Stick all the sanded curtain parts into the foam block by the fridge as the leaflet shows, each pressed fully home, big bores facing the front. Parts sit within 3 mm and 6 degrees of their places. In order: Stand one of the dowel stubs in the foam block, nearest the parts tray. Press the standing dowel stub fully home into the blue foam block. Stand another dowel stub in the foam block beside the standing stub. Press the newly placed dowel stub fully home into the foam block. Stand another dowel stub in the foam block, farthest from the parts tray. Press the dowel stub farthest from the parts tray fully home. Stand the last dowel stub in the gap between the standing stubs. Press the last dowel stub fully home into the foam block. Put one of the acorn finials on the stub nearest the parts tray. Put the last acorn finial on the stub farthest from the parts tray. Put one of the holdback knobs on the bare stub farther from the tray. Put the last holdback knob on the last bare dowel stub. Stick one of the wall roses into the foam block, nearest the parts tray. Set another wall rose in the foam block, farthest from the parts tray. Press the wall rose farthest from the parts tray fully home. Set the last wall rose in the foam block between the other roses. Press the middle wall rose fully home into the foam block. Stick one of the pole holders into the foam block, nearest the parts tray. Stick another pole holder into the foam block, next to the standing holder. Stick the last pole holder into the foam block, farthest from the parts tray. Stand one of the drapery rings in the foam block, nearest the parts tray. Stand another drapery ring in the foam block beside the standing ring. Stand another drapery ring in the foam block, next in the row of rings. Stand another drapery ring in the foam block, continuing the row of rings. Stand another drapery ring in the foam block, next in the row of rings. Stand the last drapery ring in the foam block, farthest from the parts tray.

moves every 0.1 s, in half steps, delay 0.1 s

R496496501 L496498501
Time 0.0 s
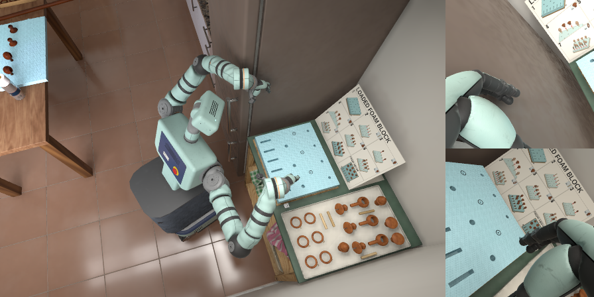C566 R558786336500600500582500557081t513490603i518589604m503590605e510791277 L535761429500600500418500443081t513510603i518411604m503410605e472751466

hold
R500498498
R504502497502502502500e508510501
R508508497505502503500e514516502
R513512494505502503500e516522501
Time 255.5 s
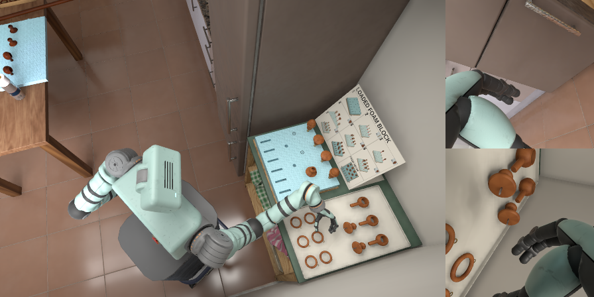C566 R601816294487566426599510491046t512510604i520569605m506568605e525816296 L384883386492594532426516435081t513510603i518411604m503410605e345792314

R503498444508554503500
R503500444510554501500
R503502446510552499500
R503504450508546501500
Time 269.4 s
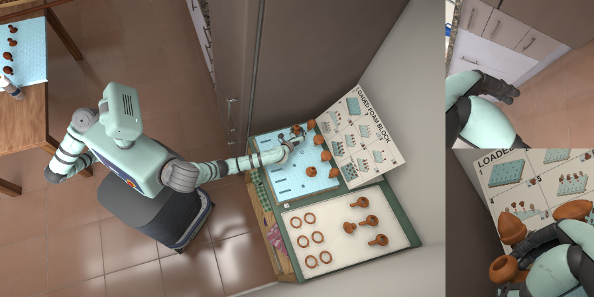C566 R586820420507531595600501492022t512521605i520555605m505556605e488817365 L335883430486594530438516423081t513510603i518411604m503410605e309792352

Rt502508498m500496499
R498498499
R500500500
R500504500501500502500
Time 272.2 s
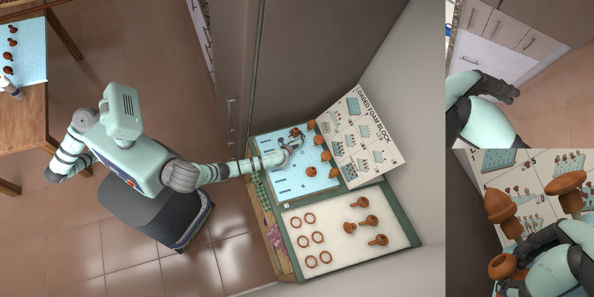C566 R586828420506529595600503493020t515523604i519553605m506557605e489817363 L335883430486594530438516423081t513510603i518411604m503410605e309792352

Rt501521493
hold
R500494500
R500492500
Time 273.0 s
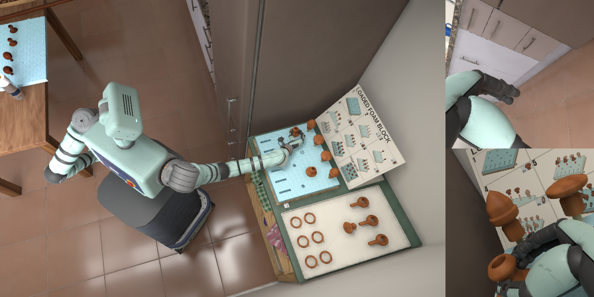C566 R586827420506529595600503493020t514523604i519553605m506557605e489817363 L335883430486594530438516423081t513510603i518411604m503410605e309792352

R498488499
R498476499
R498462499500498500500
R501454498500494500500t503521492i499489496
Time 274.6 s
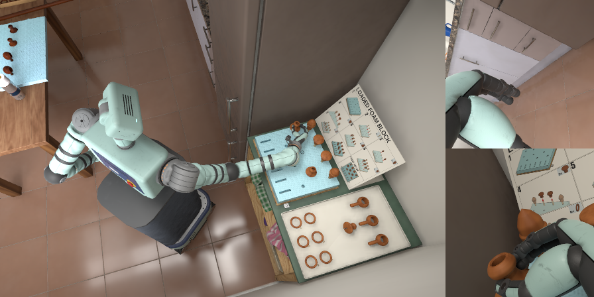C566 R586816423481530594598503519020t516523604i519554605m506557606e501812360 L335883430486594531438516423081t513510603i518411604m503410605e309792352

R489432534
R491444527t500518494i499490497m499491497
R494466513t501520493i499489496m499490496
Rt500518494i500491497m499491497
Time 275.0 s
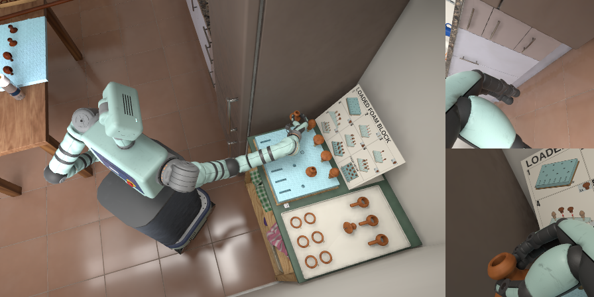C566 R584803430481530594598503519020t516523604i519553605m506557605e501809364 L335883430486594530438516423081t513510603i518411604m503410605e309792352

R500496500t500515496i500492498m499493498
hold
hold
R497488495496498499500
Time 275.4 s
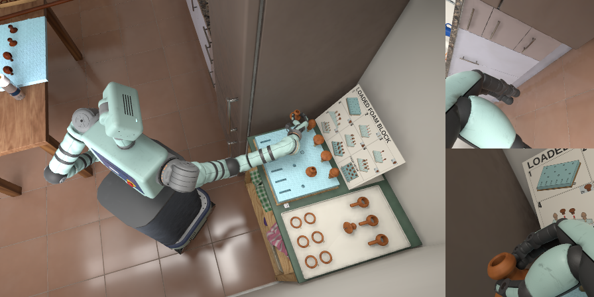C566 R584803430481529594598503519020t516523604i519554605m506557606e501809365 L335883430486594530438516423081t513510603i518411604m503410605e309792352

R495474486483492495500
R490458477465482491500e542482466
R479450463445474483500t500516495i499491497e561470444
R465458451423466471500t500518494i499490497m499491497e571456430
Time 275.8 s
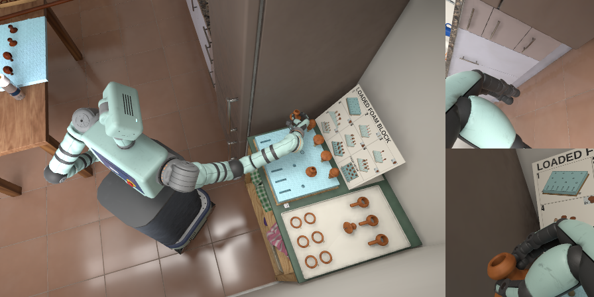C566 R582797426475548584596502528020t516523604i519554605m506557606e506807361 L335883430486594530438516423081t513510603i518411604m503410605e309792352

R455476442408462458500t501520493i499489496m499490496e569448421
R450496431403464451500t501521493e556454414
R451514420412468449500e537466409
R460524427432476459500e521478416
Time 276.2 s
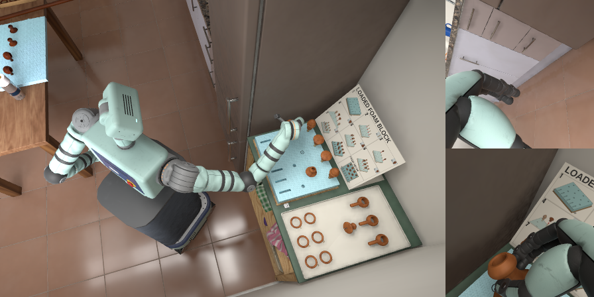C566 R573796410486595527586499550019t516523604i519553605m506556605e519798344 L335883430486594530438516423081t513510603i518411604m503410605e309792352

R475518448459486476500e510486441
R488508474482494491500e504492470
R496500493
R498498499
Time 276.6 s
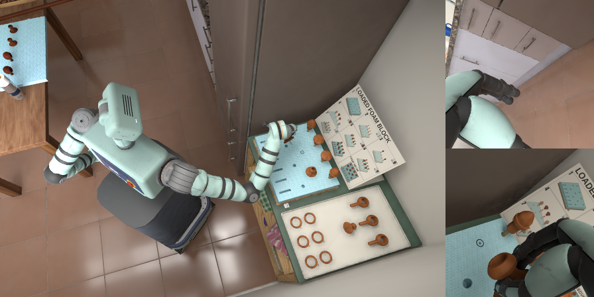C566 R569799400501600500581499558019t516523604i519553605m506556605e522795331 L335883430486594531438516423081t513510603i518411604m503410605e309792352

Rt500518494i500491497m499493498
Rt500515495i500492497m499494498
hold
R501496502503502503500
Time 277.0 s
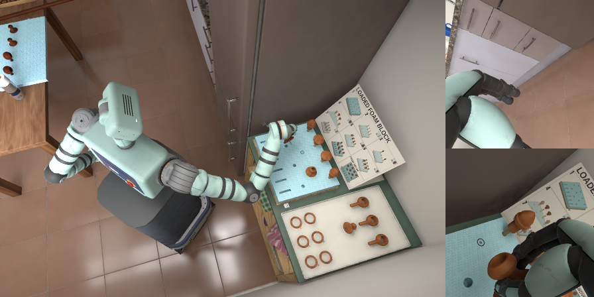C566 R569800400501600500581500558020t516522604i519553605m507556606e522795330 L335883430486594531438516423081t513510603i518411604m503410605e309792353

R512494509518506511500
R520494518534512520500
R523496521541516524500
R525498521546516523500t500516495
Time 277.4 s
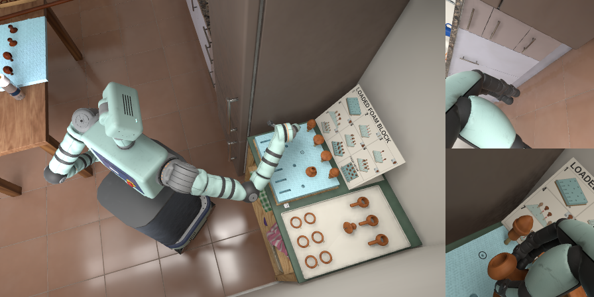C566 R572799403490598518585499553020t516522604i519553605m506556606e521796332 L335883430486594531438516423081t513510603i518411604m503410605e309792353

R527498524548516521500t500519494i499490497m499492497
R525500523548516521500t501521493
R523502523549516519500i499489496m499491496
R523504523549518517500e470536525
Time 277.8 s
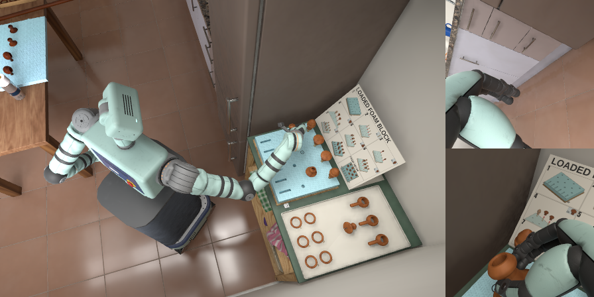C566 R577799410478582553591498541020t516523604i519553605m507556606e518800335 L335883430486594531438516423081t513510603i518411604m503410605e309792352

R523508523548518515500t501521493
R522516525548516513500
R522536527551516512500
R520558524549516511500
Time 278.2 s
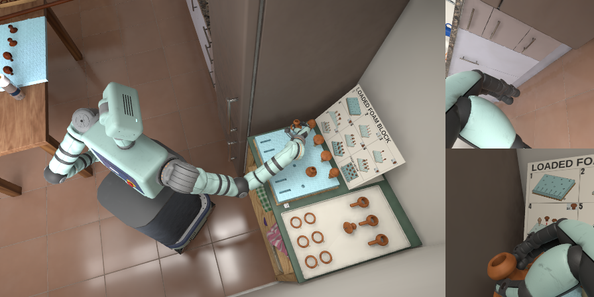C566 R583801416478553582596496528019t516523604i519553605m507556605e512807340 L335883430486594531438516423081t513510603i518411604m503410605e309792352

R514574518535512507500
R507578512522508504500
R502564507510506501500
R499542502
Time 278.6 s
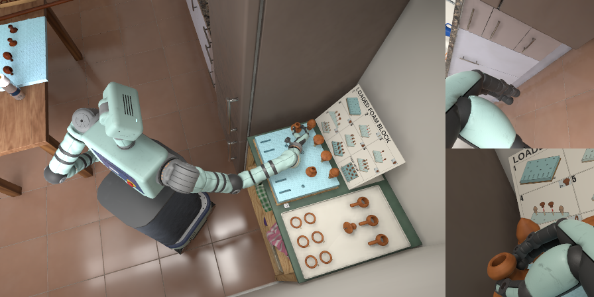C566 R586817420482531593598496520019t516523604i519553605m507556605e504813346 L335883430486594530438516423081t513510603i518411604m503410605e309792352

R498518499
Rt501519494i499491497m499493498
Rt500515496i499492498m499495499
hold
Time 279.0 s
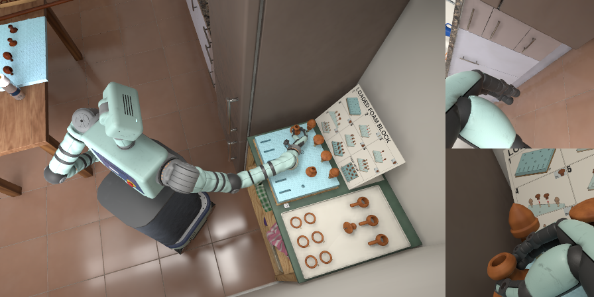C566 R586821420483531594598495519020t516523604i519553605m507556605e503814347 L335883430486594531438516423081t513510603i518411604m503410605e309792352

R499498502
R499504502499500502500
R499508502
R500508500499500502500
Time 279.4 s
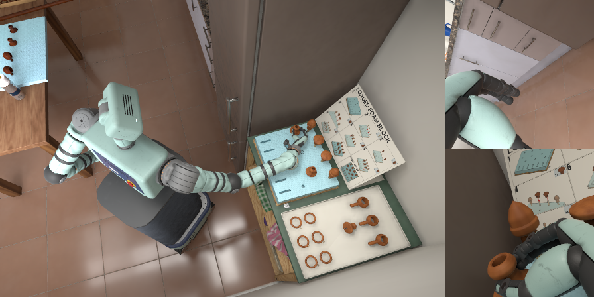C566 R586822420483531593598496519020t516523604i519554605m506557606e503814348 L335883430486594530438516423081t513510603i518411604m503410605e309792352

R498506499
R498504499
R500504500
R500502500
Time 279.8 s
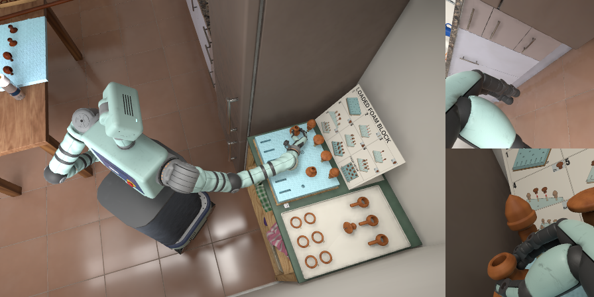C566 R587824420483531593598497519020t516523604i519554605m506557606e503814348 L335883430486594530438516423081t513510603i518411604m503410605e309792352

hold
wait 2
R498502499
R498510499
R498512499
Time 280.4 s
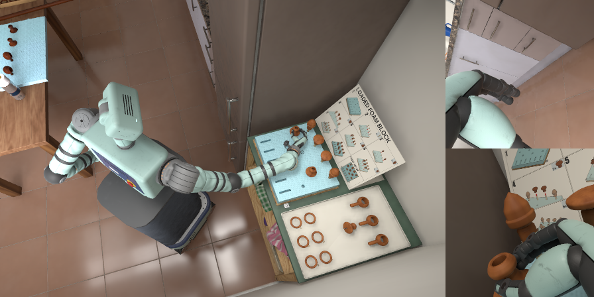C566 R587825420483531593598497519020t516523604i519554605m506557606e503813348 L335883430486594531438516423081t513510603i518411604m503410605e309792352

R500510500
R500506500
hold
hold
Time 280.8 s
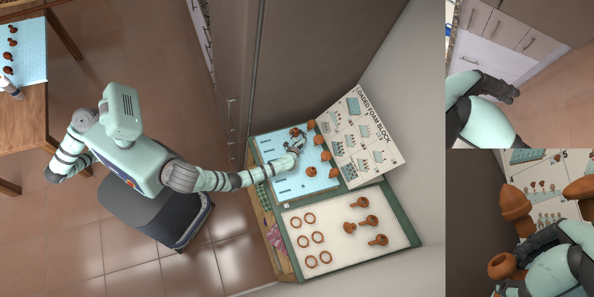C566 R587828420483531593598497519020t516523604i519554605m506557606e503813348 L335883430486594530438516423081t513510603i518411604m503410605e309792352

hold
Rt500508498i500496499m499497499
Rt500499500i500499500m500499500
Ri500501500m500501500
Rt500499500i500502500m500502500
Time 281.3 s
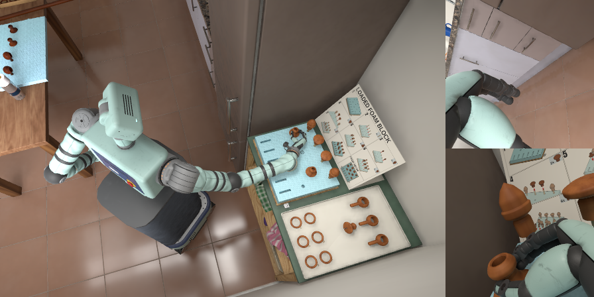C566 R587828420483531593598497519022t516521605i519554606m506557606e503813349 L335883430486594530438516423081t513510603i518411604m503410605e309792352

Rt500499500i500503500m500503500
Rt500498500i500503500m500503500
Rt499493500i500509500m500507500
Rt498494500i501508500
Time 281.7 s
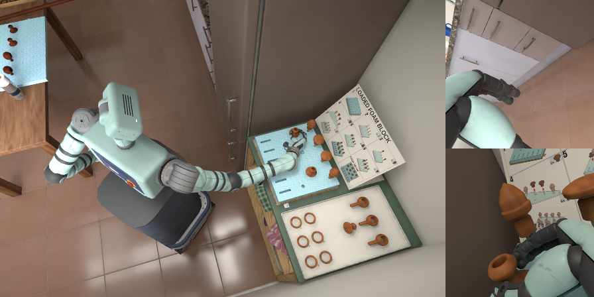C566 R587828420483531593598497519028t515519605i519558606m506561606e503813348 L335883430486594530438516423081t513510603i518411604m503410605e309792352

Rm499503499
hold
Rt499500500
Rt499500500
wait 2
R498494501494500498500
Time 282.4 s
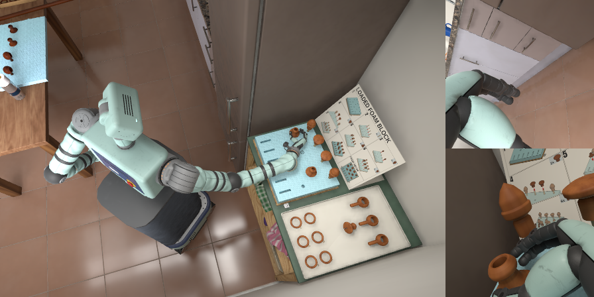C566 R587828420483531593598497519038t513514605i519565606m506565605e503813348 L335883430486594530438516423081t513510603i518411604m503410605e309792352

R497492503484502500500
R495490503475502500500e501500496
R493490502473500499500
R495492505479500501500
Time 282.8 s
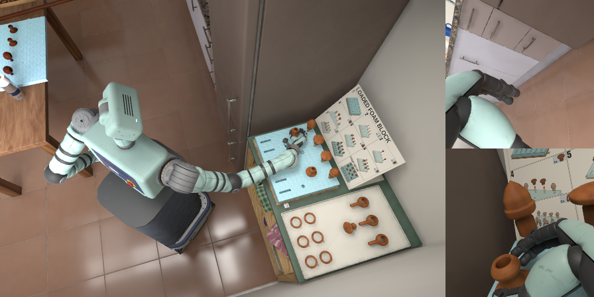C566 R586828420484544588598499518038t513514605i520565606m506565605e503813348 L335883430486594531438516423081t513510603i518411604m503410605e309792352

hold
R500498500498500499500
hold
R498496499
hold
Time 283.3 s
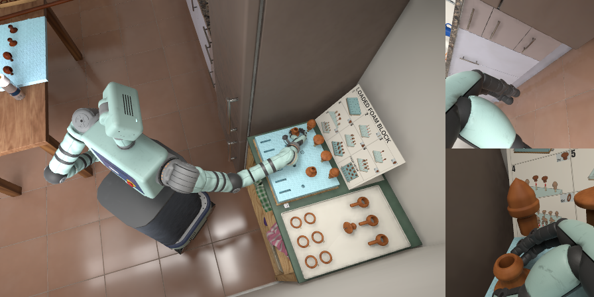C566 R586827421484550585598500518038t513514605i519565606m506565605e504813348 L335883430486594531438516423081t513510603i518411604m503410605e309792352

hold
Rt500505500i500495500m500495500
hold
Rt500505500i500494500m500495500
Rt500505500i500494500m500495500
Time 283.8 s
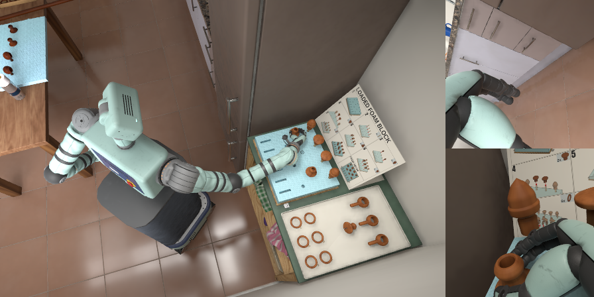C566 R586827421484550585598500518030t513518605i519561606m506561605e504813347 L335883430486594530438516423081t513510603i518411604m503410605e309792352

Rt500505500i500494500m500495500
Rt500505500i500494500m499500500
Rt500501500i500498500m500499500
Rt500504499i500497499m500497499
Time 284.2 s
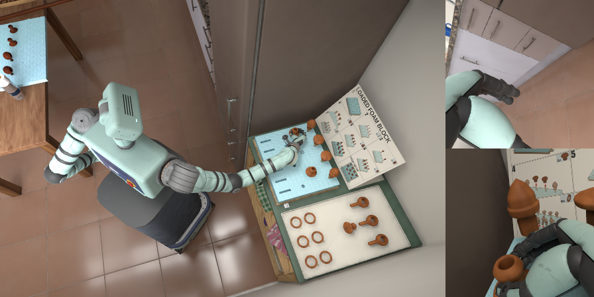C566 R586827421484550585598500518024t513521605i520556606m505559606e504813347 L335883430486594531438516423081t513510603i518411604m503410605e309792352

Rt500508497i500495498m500495498
Rt500508498
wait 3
Rt501507499
hold
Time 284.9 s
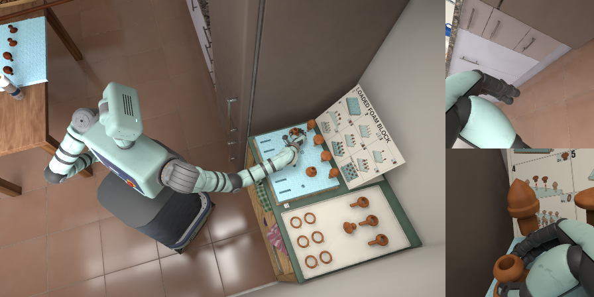C566 R586827421484550585598500518022t512522604i520555605m506558605e504813348 L335883430486594530438516423081t513510603i518411604m503410605e309792352

hold
Rt502509498i499495499m499494499
Rt502510497
Rm499493498
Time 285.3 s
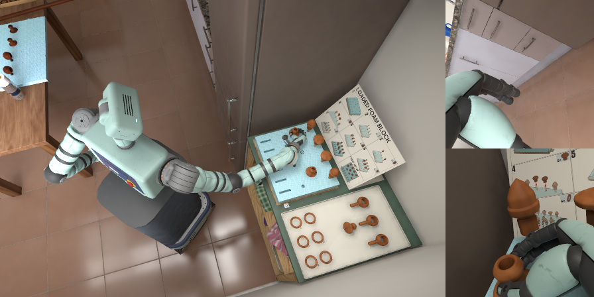C566 R586827421484550585598500518022t513522605i520556605m505558605e504813347 L335883430486594531438516423081t513510603i518411604m503410605e309792352

Ri499494498
Ri499493498
R498502499t502516495i499490497m500490496
R498508499t503524491i499486496m499486495
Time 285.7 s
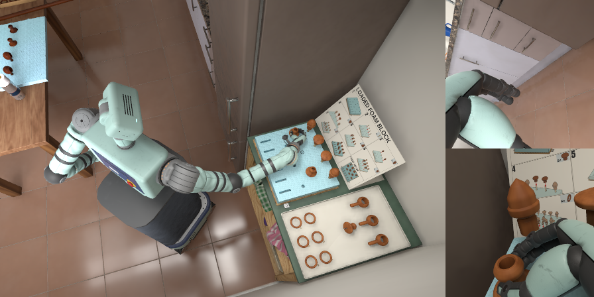C566 R586828421484550585598500518022t513523604i520556605m505558605e504813348 L335883430486594530438516423081t513510603i518411604m503410605e309792352

R500512500t503525491
R499518502m499486495
R499520502
hold
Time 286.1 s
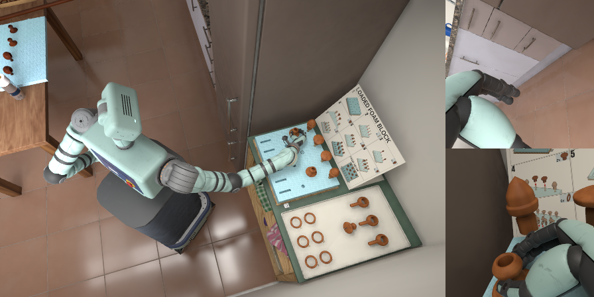C566 R586828421485549586598499518020t514524604i521555606m507558605e504813348 L335883430486594531438516423081t513510603i518411604m503410605e309792353

hold
R499520504
R501524504
hold
hold
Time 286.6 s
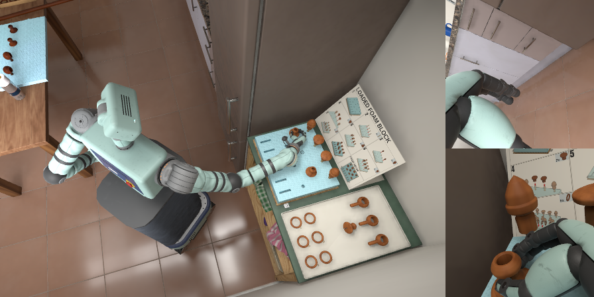C566 R586829420485549586598498518020t516524604i521554605m508558605e504813348 L335883430487594531438516423081t513510603i518411604m503410605e309792353

R501522504
hold
R501518504
R499502504t499523492i498489496m497487496
R497488503t499522492
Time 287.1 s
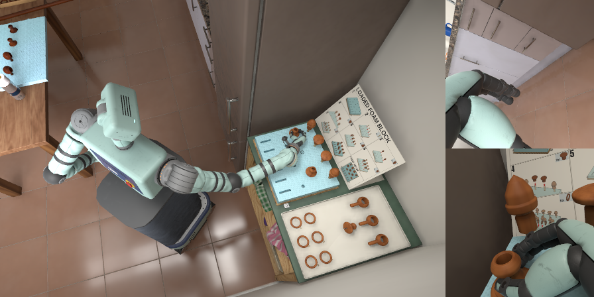C566 R586829420485549586598499518020t516524604i521554605m508559605e504813348 L335883430487594531438516423081t513510603i518411604m503410605e309792353

R497486503t500521492
Ri498489496m498488495
Rt502521493m498488496
hold
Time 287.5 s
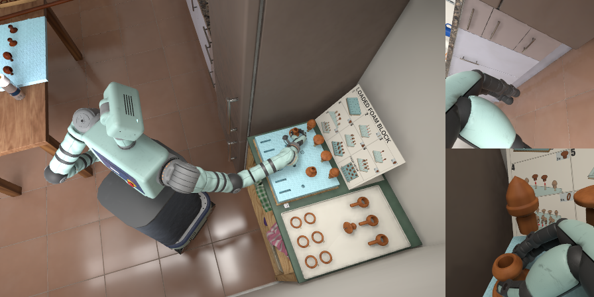C566 R586828421484550585598500518020t513524604i519554605m506558605e504813347 L335883430486594531438516423081t513510603i518411604m503410605e309792352

Rt502516495i500492498m499491497
R498494499t501505499i500497499m500497499
R498496499500500500500t501500500i500501500m501500500
R498498499t500499500i500501500m501502500
Rt500499500i500502500m500503500
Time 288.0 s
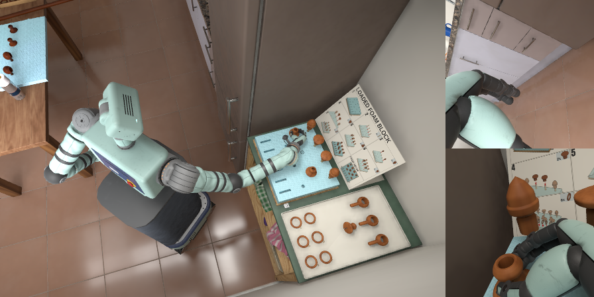C566 R586828421484550585598501518023t513522604i519556606m506559605e504813347 L335883430486594531438516423081t513510603i518411604m503410605e309792352

Rt500498500i500502500m500503500
Rt500494500i500506500m500505500
Rt500488500i500512500m500510500
Rt500490500i501510500m499507500
